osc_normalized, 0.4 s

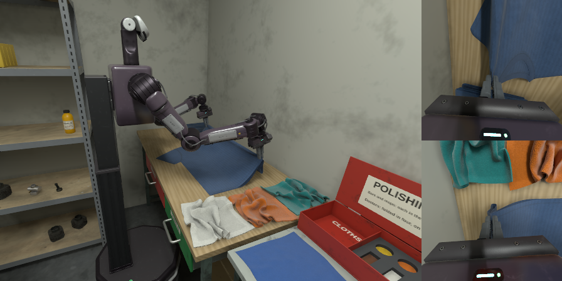R 623 -338 972, 21 0 -98, -98 -2 -21, 4. L 611 297 973, 22 0 -98, -98 -2 -22, 4. Base. Camera -101 -1163 1441, 43 84 -34, 89 -45 3

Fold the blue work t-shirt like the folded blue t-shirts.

[0.024, -0.003, 0.306, 0.001, -0.159, -0.014, 1.00, 0.042, 0.000, 0.303, -0.006, -0.153, -0.011, 1.00, 0.000, 0.000, 0.000]
